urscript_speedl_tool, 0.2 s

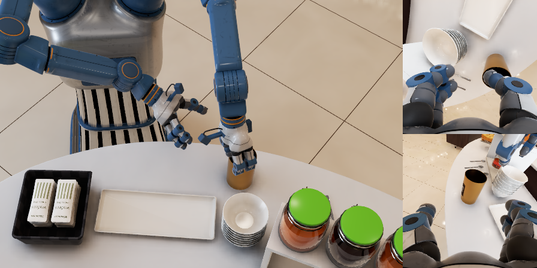R 0 1284 915, 80 45 -39, -36 -17 -92, 108, tips 0 -66 116, 15 65 117, -15 65 117. L 111 1228 773, 11 95 -28, -41 30 86, 43, tips 0 33 116, 15 -32 117, -15 -32 117. Camera 1436, 2 82 57, 100 -2 0

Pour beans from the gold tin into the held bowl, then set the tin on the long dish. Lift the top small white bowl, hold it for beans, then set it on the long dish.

speedl(in_tool([-0.036, -0.041, 0.173, -0.52, 0.24, 0.69]), a=5) # right
rq_move(14) # right
set_thumb([0.000, 0.000, 0.000]) # right
set_index([0.000, 0.000, 0.000]) # right
set_middle([0.000, 0.000, 0.000]) # right
speedl(in_tool([0.030, -0.073, 0.103, 0.08, 0.10, 0.39]), a=5) # left
rq_move(157) # left
set_thumb([0.000, 0.000, 0.000]) # left
set_index([0.000, 0.000, 0.000]) # left
set_middle([0.000, 0.000, 0.000]) # left
